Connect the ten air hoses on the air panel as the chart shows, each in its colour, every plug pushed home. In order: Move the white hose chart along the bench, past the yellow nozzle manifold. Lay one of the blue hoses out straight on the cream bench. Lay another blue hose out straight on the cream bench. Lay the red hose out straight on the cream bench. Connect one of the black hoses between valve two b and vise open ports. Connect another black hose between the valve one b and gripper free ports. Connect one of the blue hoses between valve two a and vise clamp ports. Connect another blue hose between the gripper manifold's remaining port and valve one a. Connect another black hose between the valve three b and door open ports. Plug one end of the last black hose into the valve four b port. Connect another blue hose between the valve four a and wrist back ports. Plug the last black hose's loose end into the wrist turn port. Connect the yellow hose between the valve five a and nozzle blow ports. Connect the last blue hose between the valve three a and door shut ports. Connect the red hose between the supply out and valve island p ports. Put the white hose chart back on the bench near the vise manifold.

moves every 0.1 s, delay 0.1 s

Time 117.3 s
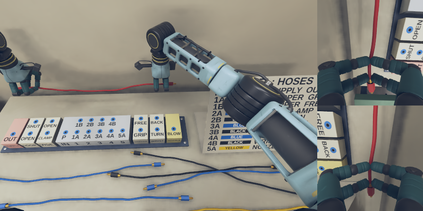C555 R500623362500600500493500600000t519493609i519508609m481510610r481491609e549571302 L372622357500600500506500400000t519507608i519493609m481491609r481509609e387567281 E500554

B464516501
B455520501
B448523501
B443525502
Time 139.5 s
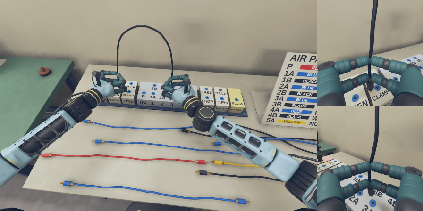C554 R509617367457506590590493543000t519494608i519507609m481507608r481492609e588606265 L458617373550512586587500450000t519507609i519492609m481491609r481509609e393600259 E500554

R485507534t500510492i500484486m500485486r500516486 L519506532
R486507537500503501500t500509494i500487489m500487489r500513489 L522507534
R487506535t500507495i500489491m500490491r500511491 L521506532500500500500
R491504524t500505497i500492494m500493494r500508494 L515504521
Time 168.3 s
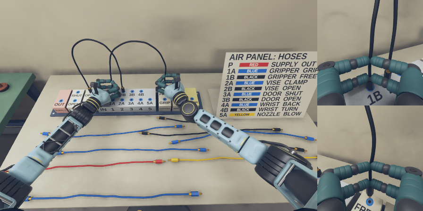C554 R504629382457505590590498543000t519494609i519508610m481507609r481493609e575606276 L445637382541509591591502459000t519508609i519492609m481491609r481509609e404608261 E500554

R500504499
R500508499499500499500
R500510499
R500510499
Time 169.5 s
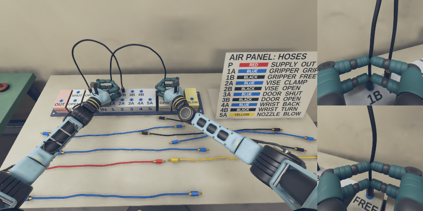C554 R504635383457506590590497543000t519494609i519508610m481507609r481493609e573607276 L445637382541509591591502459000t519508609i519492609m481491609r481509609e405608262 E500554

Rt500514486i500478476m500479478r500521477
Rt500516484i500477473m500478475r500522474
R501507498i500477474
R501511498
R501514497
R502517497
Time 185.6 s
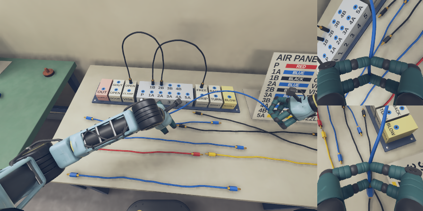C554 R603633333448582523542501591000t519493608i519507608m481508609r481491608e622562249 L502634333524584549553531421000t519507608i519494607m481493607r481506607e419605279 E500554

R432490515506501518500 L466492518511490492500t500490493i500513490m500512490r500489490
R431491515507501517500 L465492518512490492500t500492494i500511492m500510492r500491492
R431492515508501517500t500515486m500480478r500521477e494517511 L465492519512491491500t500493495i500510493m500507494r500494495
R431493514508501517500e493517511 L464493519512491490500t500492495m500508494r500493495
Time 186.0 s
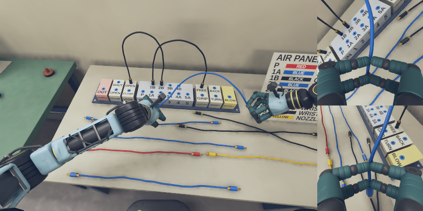C554 R581630339434570528543504590000t519493608i519507608m481507608r481492608e621567251 L492631339525575561564535432000t519507609i519493608m481494607r481505606e410605273 E500554

R431493515509502517500t500514487i500480480m500481480r500520479e491521512 L464493519511491489500t500492494i500511491
R431494515510503516500i500480479m500480479r500521478 L464494519511492488500t500491494i500512491m500509493r500492494
R431495515511505515500t500515486i500479478m500479478r500521477 L463494520511492487500t500491493i500512490r500491493
R431496515512506514500 L462494520511493486500i500513490m500510492e475491479
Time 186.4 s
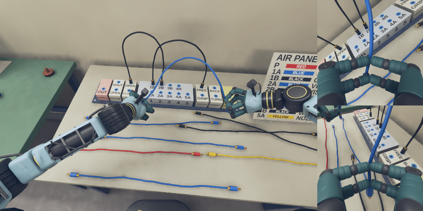C554 R559628345424554536544503590000t519493608i519507608m481507608r481492608e619573255 L480629346526564572575534443000t519507609i519493609m481494607r481505607e401603267 E500554

R431496515513508513500 L462494521511494485500t500490492i500514489r500490492e477490479
R431497515514510513500 L462495521512495484500i500514488m500511491e479491479
R432497516514513512500 L463496522512496483500r500489491
R435498515514516511500 L465496522512497482500t500489491i500515487m500512490
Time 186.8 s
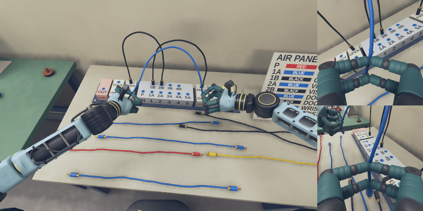C554 R538626351420536548550498586000t519493608i519506608m481506608r481492608e613583258 L469627354530550581584527452000t519507609i519493609m481495607r481505607e393600260 E500554

R440498515513518509500t500515485r500522476 L469496521511499482500m500512489r500488490
R448499514512521508500 L474497519511501482500i500516486m500513489
R455500513510522507500 L479499517510502483500t500488490i500516485m500513488r500487489
R463500512509523506500e461533502 L484500515510503484500i500517485
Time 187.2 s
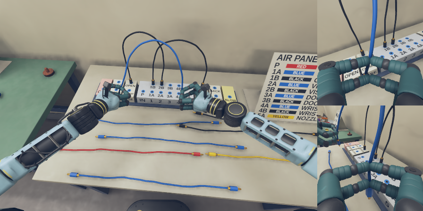C554 R518625357427520565566493575000t519493608i519506607m481506608r481492608e603596261 L459625361537533587589515456000t519507609i519493609m481495607r481505606e390600254 E500554

R470500511507524505500e459531500 L489500514509503485500i500517484m500514487r500487488
R476501510505525505500e457530498 L493501512509504486500t500487489i500518483r500486487
R481502510503525505500e456528497 L496502512508504487500m500515486
R484503513502522505500 L502503514507504488500t500487488i500519482r500485486
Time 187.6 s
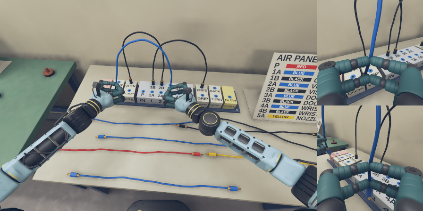C554 R508625361445509583583492555000t519493608i519506607m481506608r481492608e591606262 L455625366545517588589503454000t519507609i519493609m481495607r481505606e394604252 E500554

R486504518502519504500 L507503519506504490500m500516485
R486505526 L514505526t500486487i500519481m500516484r500485485
R486507533501507501500 L519507532i500520480r500484485
R486508537 L521507534m500517483r500484484
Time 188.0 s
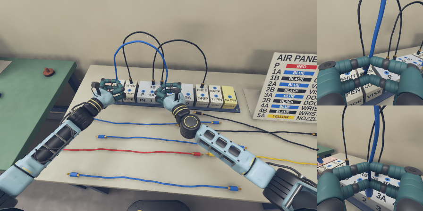C554 R504626368464505593593495536000t519493608i519506607m481506608r481492608e577613263 L457626372551505586586496450000t519507609i519493609m481495607r481504606e400607256 E500554

R487508534 L520507532t500485486i500520479
R491504523 L514504521i500521478m500517482r500483483
Lm500518482
R499500503 L503499502t500485485i500521477m500518481r500483482
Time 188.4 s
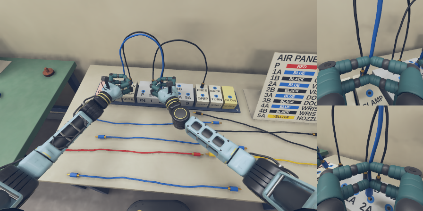C554 R499629378466504594594496534000t519493608i519506607m481506608r481492608e567612269 L463629382551504586586496449000t519506609i519493609m481495607r481504606e408608265 E500554

Rt500514486i500480479m500481479r500521478 Lt500484485i500522477
R500500500499500500500t500512489i500483484m500484484r500518483 Lt500484484i500522476m500519480r500482481
Rt500510492i500486488m500487488r500515487 Li500522475m500519479r500482480
Rt500508494i500489492m500490492r500512491
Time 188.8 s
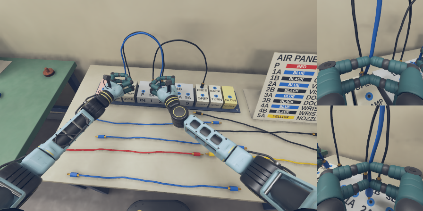C554 R499629380466505594594496534000t519493608i519506607m481506608r481492608e566612270 L463629384551505586586496449000t519506609i519493609m481495607r481504606e409608267 E500554

hold
hold
hold
R501499499
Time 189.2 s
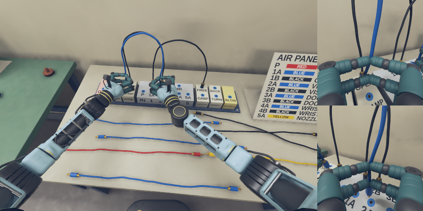C554 R499629380466505594594496534000t519493609i519507608m481507608r481492609e566612270 L463629384551505586586496449000t519506609i519493608m481495607r481504606e408608266 E500554

R503499499 L501499499
R503499500 L502499499
hold
hold
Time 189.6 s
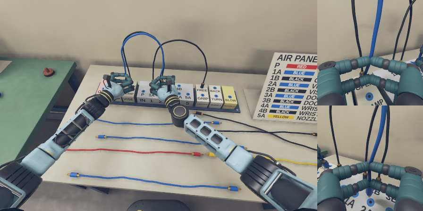C554 R499629380466505594594496534000t519493609i519507608m481507608r481492609e566612270 L463629384551505586586496449000t519506609i519493608m481495607r481504606e409608267 E500554

hold
R502503498499500499500
R503506497497500499500
R503508497
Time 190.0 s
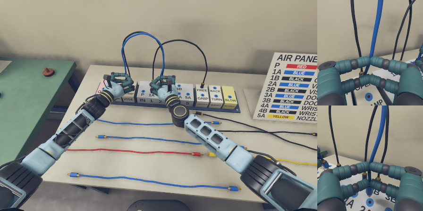C554 R500629380466506594594496534000t519493609i519507608m481507608r481492609e566612270 L464629384551505586586496449000t519506609i519493608m481495607r481504606e409608267 E500554

R503509498
R502509499
R501510499
R500511499
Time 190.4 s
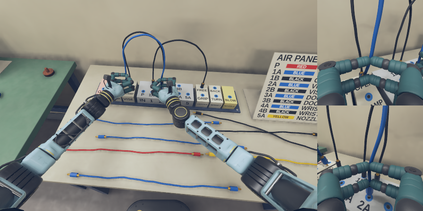C554 R500632380466508594594496534000t519493609i519506608m481507608r481492609e567612270 L464629384551505586586496449000t519506609i519493608m481495607r481504606e409608267 E500554

R500511498
R500509498t500509493i500488491m500488490r500514489
Rt500511491i500486488m500486487r500516486
Rt500512489i500484485m500484484r500518483
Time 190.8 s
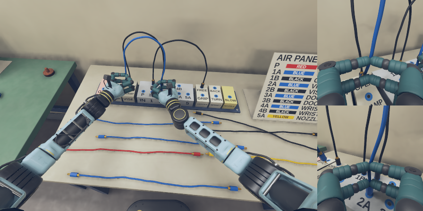C554 R500635380466508594594496534000t519493609i519506608m481507608r481492609e565612270 L464629384551505586586496449000t519506609i519493608m481495607r481504606e409608267 E500554

Rt500513488i500482483m500482482r500520481
Rt500514486i500480480m500480479r500521478
Rt500516484i500479477m500479476r500523475
hold
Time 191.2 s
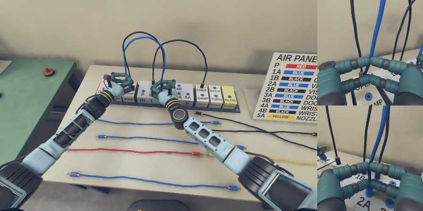C554 R500636380466508594594496534000t519493609i519506607m481507608r481492609e565612270 L464629384551505586586496449000t519506609i519493608m481495607r481504606e409608267 E500554

hold
R501507499
R501511499
R501514499
R502516498
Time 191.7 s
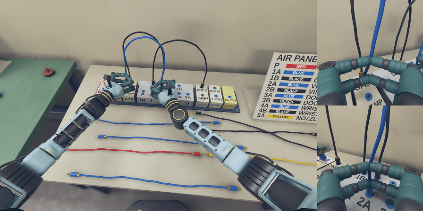C554 R500636380466508594594496534000t519494609i519506607m481507608r481492609e565612271 L464629384551505586586496449000t519506609i519493608m481495607r481504606e409608268 E500554

R501513499
R501514500
R501513501499500499500
R500512502
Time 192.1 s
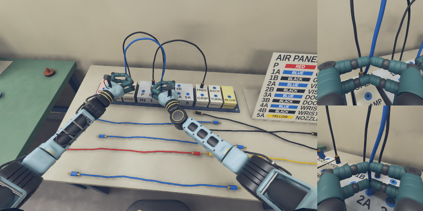C554 R500638381466507594594496534000t519494609i519506607m481507608r481492609e564612273 L464629385551505586586496449000t519506609i519493608m481495607r481504606e409608269 E500554

R501506501
R501500500 L500502503
R501499500
hold
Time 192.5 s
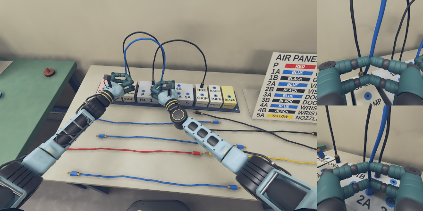C554 R500637381466509594594495534000t519494609i519506607m481507608r481492609e564613272 L464629385551505586586496449000t519506609i519493608m481495607r481504606e409608269 E500554

R501499499
hold
hold
hold
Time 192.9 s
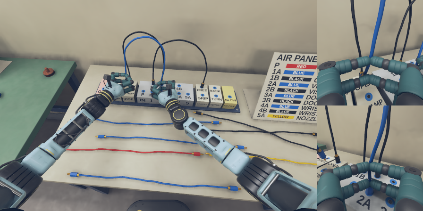C554 R500637380466509594594496534000t519494609i519506607m481507608r481492609e564613270 L464629384551505586586496449000t519506609i519493608m481495607r481504606e409608267 E500554

Rt500514486i500480480m500480478r500521477
R502500498t500507492i500489489m500488488r500513487
Rt500496498i500503499m500502498r500499497
R503499495t500491500i500509501m500509500r500493500
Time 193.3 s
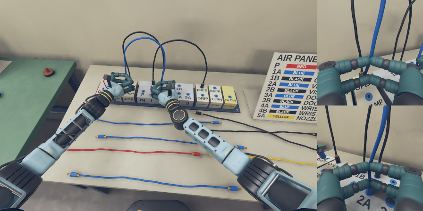C554 R500637380466509594594496534000t519493608i519506607m481507608r481492609e564613270 L464629384551505586586496449000t519506609i519493608m481495607r481504606e409608267 E500554

R508499482t500491501i500510502m500510501r500492500
R513497466i500509503r500492502
R517496453t500498501i500504501m500503501r500497501
R518495451i500501500e534504466
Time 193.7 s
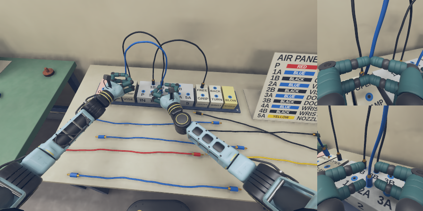C554 R503637373467509594594495534016t519484609i519516609m481516609r481484609e568614265 L464629383551505586586496449000t519506609i519493608m481495607r481504606e409608266 E500554

R514496463t500501500i500499500
hold
hold
hold
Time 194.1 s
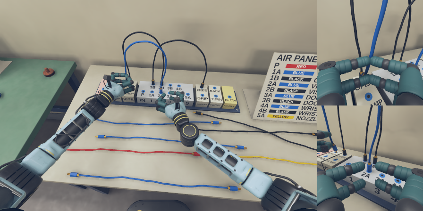C554 R506636363466509594594495534015t519484609i519516609m481516609r481484609e576615257 L463629384551505586586496449000t519506609i519493608m481495607r481504606e408608267 E500554

hold
hold
hold
hold
R500499499
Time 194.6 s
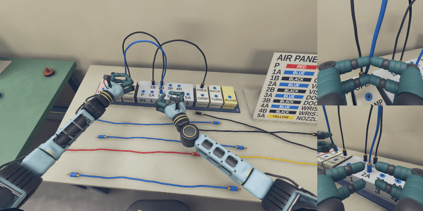C554 R507636362466509594594495534015t519484609i519516609m481516609r481484609e577615256 L464629384551505586586496449000t519506609i519493608m481495607r481504606e409608267 E500554

hold
L498499495
L490498481
L481497466500499500500
L477497457499497502500
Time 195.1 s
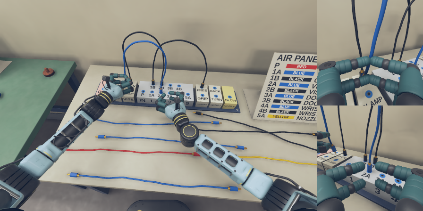C554 R506636362466509594594495534015t519484609i519516609m481516609r481484609e576615256 L462629381551505586586496450000t519506609i519493608m481495607r481504606e407608265 E500554

L477496458497494505500
L481497466495490509500
L485499474493487513500
L487501480491486515500e495501478
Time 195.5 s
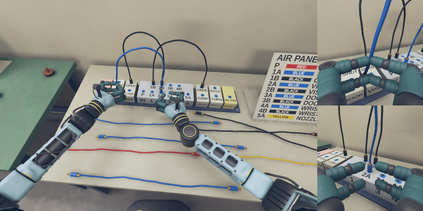C554 R507636362466508594594495534015t519484609i519516609m481516609r481484609e577615257 L455628369544511589590499456000t519506609i519493608m481495607r481504606e400609252 E500554

L486503481490486517500e493498485
L483504481490487519500
L480505480489489519500
L478507480488492520500
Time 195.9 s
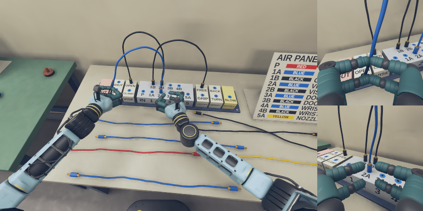C554 R506636362466508594594495534015t519484609i519516609m481516609r481484609e577615256 L449630363526528592594513469000t519506609i519493608m481495607r481504606e398608246 E500554

L476509479486495520500
L475510479485498520500
L473511479484500519500
L472512479483503518500
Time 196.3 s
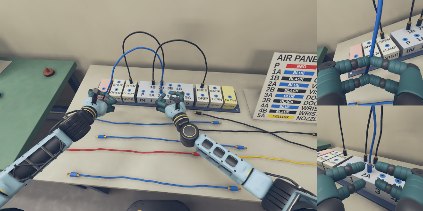C554 R506636362466508594594495534015t519484609i519516609m481516609r481484609e577615257 L441633356513545588591529471000t519506609i519493608m481495607r481504606e391603245 E500554

L471512479482505517500
L471512479481508516500
L471511479480509514500
L471512479480511512500
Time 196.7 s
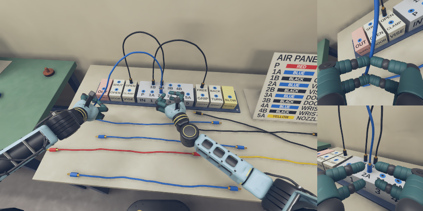C554 R507636362466508594594495534015t519484609i519516609m481516609r481484609e577615257 L432637350508563577583539460000t519506609i519493608m481495607r481504606e382592247 E500554

L470511479480512510500
L469511479480514508500
L469511480479514507500r500482481
L470511481479514505500
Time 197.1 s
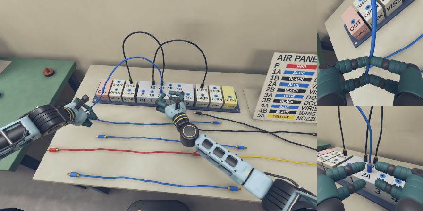C554 R507636362466508594594495534015t519484609i519516609m481516609r481484609e577615256 L422642343509579561571538441000t519506609i519493608m481495607r481504606e376580249 E500554

L472511482479514504500i500522476
L474511484479513503500
L477511486478513503500
L481510488478512504500
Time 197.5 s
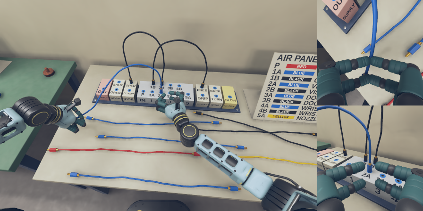C554 R507636362466509594594495534015t519484609i519516609m481516609r481484609e577615257 L413646337512591539559525424000t519507609i519493608m481495607r481504606e373573250 E500554

L485510489478512505500
L489510491478510508500
L492512494479509510500
L496517496483507510500
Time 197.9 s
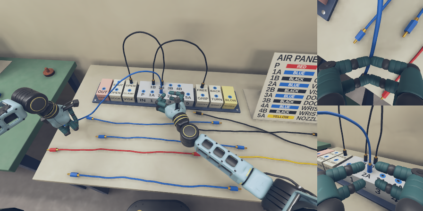C554 R507636362466509594594495534015t519484609i519516609m481516609r481484609e577615257 L407650333510598515548508413000t519507609i519493608m481495607r481504606e376577254 E500554

L499524498487506509500
L500531499
L501533499497502504500
L500525499
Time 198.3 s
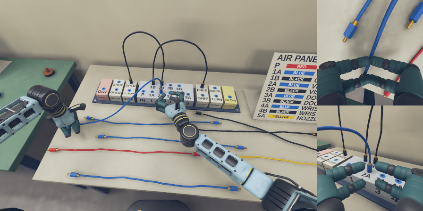C554 R507636362466509594594495534015t519484609i519516609m481516609r481484609e577615256 L406658333502600500542499409000t519507609i519494608m481495607r481504606e381584261 E500554

hold
L501504499
hold
Lt500485486i500521479m500518482r500483483
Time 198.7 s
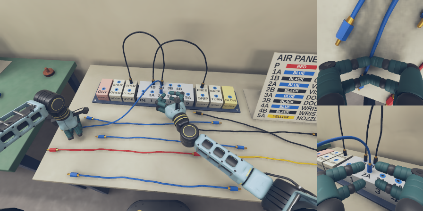C554 R507636362466509594594495534015t519484609i519516609m481516609r481484609e577615256 L406663333500600500541500409000t519507609i519494608m481495607r481504606e383587262 E500554

Lt500487488i500518483m500515486r500486487
Lt500489491i500515487m500511490r500489491
Lt500491493i500513490m500509492r500491493
Lt500495495i500508493m500505495r500495496
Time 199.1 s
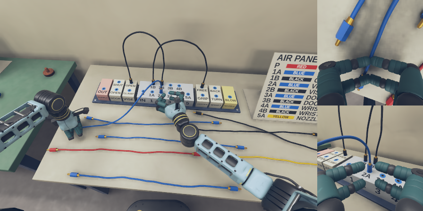C554 R507636362466509594594495534015t519484609i519516609m481516609r481484609e577615256 L406663333500600500541500409000t519507609i519493609m481495607r481505606e383587262 E500554

L501498499t500502498i500499498m500497500r500504500
L500497499t500508499i500492500m500491502r500510502
L500494499t500508500i500491500m500491502r500510502
L500480499t500507501i500492501m500492502r500507502
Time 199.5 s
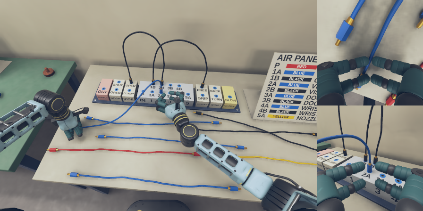C554 R507636362466509594594495534015t519484609i519516609m481516609r481484609e577615256 L406663333500600500541500409007t519512608i519489608m481490608r481510607e383587262 E500554

L501467499t500503501i500496501e492485500
L501469499i500499500
Lt500499500
hold
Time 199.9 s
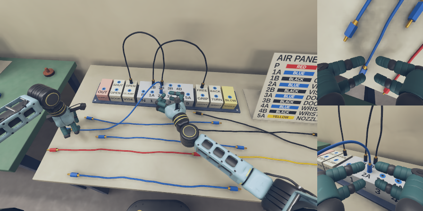C554 R507636362466508594594495534015t519484609i519516609m481516609r481484609e577615256 L406655333500600501541501409016t519516609i519484609m481484609r481515609e381583262 E500554

hold
hold
L501499499
hold
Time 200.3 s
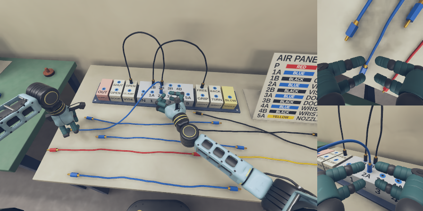C554 R507636362466509594594495534015t519484609i519516609m481516609r481484609e577615256 L406654333500600500541500409015t519515609i519484609m481484609r481515609e381583262 E500554

hold
hold
hold
L501499499500501500500t500501500r500501500
